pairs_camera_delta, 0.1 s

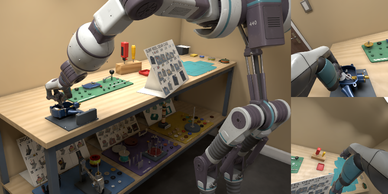R 165 -631 1653, -3 93 37, -43 -35 83, 119, tips 21 -14 152, 30 130 154, 6 130 155. L -396 27 1269, -6 78 62, 92 28 -26, 0, tips 30 -55 100, 26 -60 154, 8 -55 93. Base. Camera 584, 3 -93 -37

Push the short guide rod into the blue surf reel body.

R: position x=+0 y=+0 z=+0 thumb thumb_x=+0 thumb_y=+0 thumb_z=+0 | L: position x=+0 y=-5 z=-1 rotation rx=-3.7 ry=+6.2 rz=+3.2 thumb thumb_x=+1 thumb_y=-1 thumb_z=+1 index index_x=+0 index_y=+1 index_z=+0 middle middle_x=+0 middle_y=+0 middle_z=+0 | base forward=+0 left=+0 turn_left=+0.0
